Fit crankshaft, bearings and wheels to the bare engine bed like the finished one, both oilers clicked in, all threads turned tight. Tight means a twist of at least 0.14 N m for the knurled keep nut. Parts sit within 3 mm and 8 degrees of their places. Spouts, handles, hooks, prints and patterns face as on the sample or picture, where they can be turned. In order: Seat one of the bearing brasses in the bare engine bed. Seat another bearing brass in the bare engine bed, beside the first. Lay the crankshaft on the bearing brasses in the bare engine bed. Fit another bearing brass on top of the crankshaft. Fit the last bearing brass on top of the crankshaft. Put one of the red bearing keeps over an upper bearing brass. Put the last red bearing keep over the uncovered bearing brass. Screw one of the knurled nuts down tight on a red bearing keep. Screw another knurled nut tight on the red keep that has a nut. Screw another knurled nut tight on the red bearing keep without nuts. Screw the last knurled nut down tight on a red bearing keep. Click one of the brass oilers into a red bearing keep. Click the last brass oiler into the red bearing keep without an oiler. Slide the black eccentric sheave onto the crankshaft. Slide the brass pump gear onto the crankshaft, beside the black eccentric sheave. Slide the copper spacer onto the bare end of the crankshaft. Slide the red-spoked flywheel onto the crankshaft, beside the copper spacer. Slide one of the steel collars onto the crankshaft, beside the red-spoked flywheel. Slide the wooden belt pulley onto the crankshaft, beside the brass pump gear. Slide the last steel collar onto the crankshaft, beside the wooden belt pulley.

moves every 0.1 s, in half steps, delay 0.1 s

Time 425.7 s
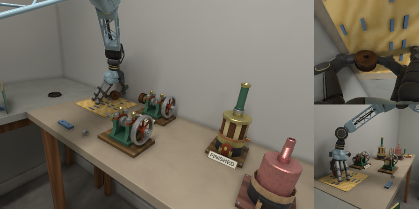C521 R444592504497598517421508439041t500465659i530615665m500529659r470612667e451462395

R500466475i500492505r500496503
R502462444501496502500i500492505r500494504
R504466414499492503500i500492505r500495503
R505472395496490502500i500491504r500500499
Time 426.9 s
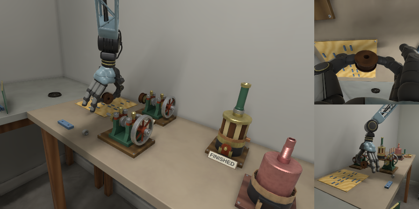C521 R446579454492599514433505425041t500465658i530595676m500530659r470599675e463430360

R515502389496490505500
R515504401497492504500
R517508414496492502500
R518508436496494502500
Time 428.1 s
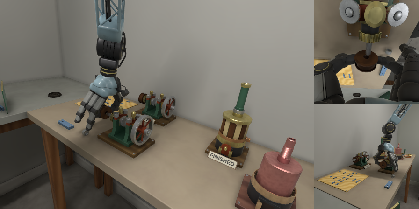C521 R453581417487599509443500418041t500465658i530595676m500530659r470599675e470423339

R504500491
R507500492
R510500493
R511500494
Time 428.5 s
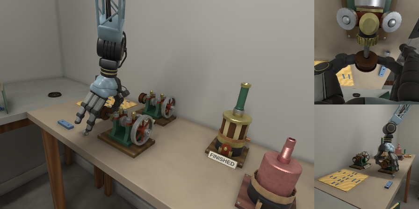C521 R454581416487599509443500418041t500465658i530595676m500530659r470599675e471423338

R511500494
R510498493
R510500493
R510500493
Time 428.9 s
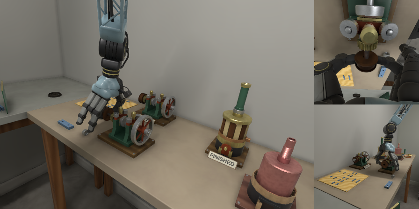C521 R456581414487599509443500418041t500465658i530595676m500530659r470599675e472423336

R510500493
R510500493t500509496m500486496
R511500492
R512500493
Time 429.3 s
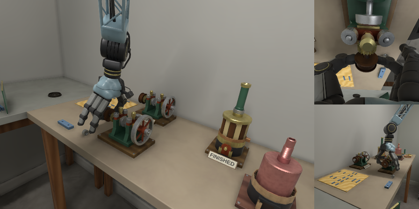C521 R457581413487599509443500418041t500465658i530595676m500530659r470599675e473423334

R510500493
R508500493
R510500493
R510500493
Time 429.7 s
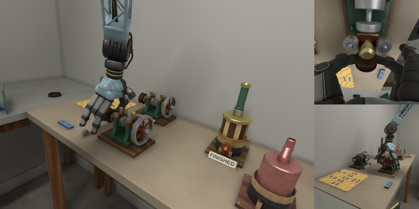C521 R460581412487599509443500418041t500466657i530595676m500530660r470599675e473423333

R510500493
R510500493
hold
hold
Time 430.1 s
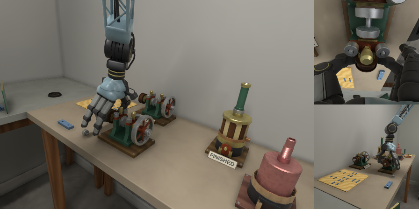C521 R462581410487599509443500418041t500466657i530595676m500530660r470599675e474423331

R500500500
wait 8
Rt500505498m500492498
Rt500499500m500499500
Rm500501500
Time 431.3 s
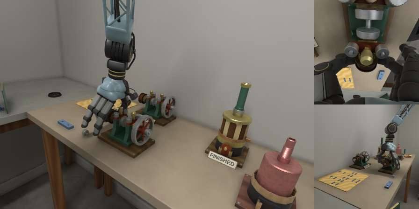C521 R462581410487599509443500418041t500466657i530595676m500530660r470599675e474423331

hold
Rt500499500m500501500
hold
R500490500t500495504i500504498m500505502r500503498
R498474501t500493508i500515492m500509507r500514491
R496450502t500503501i500527483m500493497r500524484
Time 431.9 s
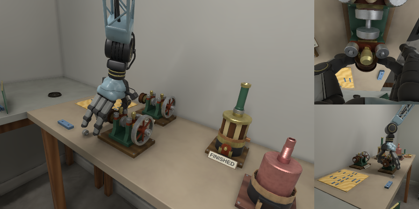C521 R462581410487599509443500418045t500463657i530595676m500532661r470599675e474422331

R496428502t500510495i500517490m500483492r500514491
R481428494499500498500t500504495i500516488m500500498r500513489
R449450482495502496500t500504497m500505500
R424484473493504492500t500500499m500504501
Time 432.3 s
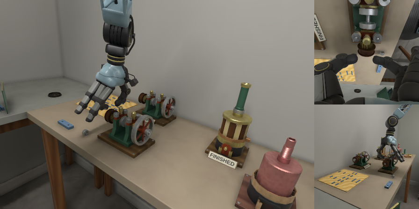C521 R460568410488599509443501418036t500466659i530619662m500525659r470617663e468415324

R413516470492504489500m500496499e440470537
R423544471490504490500t500501501m500495500r500506495e473498551
R441566479490504490500t500503501e506528562
R462576489493504492500t500503500m500498499e521542568
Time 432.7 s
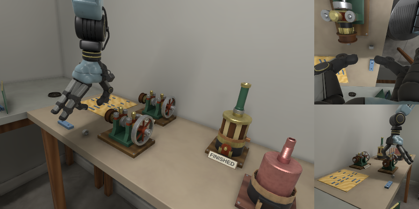C521 R445568404494600505441501420039t500466657i530624657m500529660r470619662e457409330

R481574494497502495500t500507498i500495504m500493497r500499500e515540569
R494562497498500496500t500503500i500501500m500499500r500501499e499528562
R499548498t500502499i500499501m500497499r500500499e491520550
R500530500t500499501i500502498m500503502r500502498e492512532
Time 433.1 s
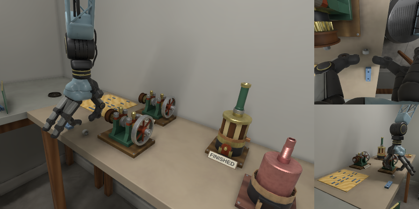C521 R439585402500600500439500421029t500471657i530622659m500524658r470622659e459417345

hold
hold
hold
Rm500501500
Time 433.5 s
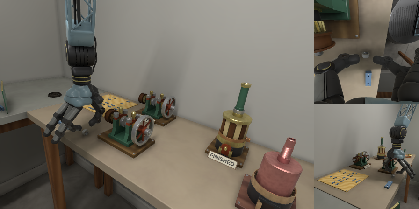C521 R439589402500600500439500421032t500471658i530624657m500526660r470624657e458419349

R498502501
R496506505
R496512505
R497516504
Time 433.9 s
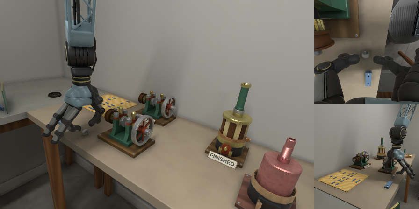C521 R438590402500600500439500421033t500470658i530624657m500527660r470624657e458419349

R498520501
R500524500
R500522500t500504500m500496500
R500516500t500506500m500495500
